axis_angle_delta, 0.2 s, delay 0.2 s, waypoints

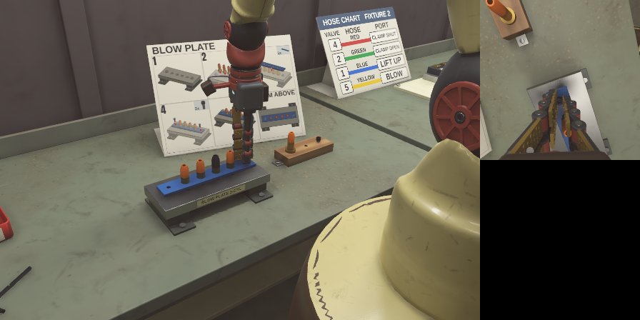R 507 -291 948, 0 0 -100, -79 61 -1, 9. Base. Camera 34 384 1392, 51 -71 -49, -81 -58 0

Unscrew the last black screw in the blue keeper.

position: 0.1 0.0 0.0; rotation: 0.00 0.01 1.00 53.6; gripper: 0.0
base: 0.1 -0.1 0.0
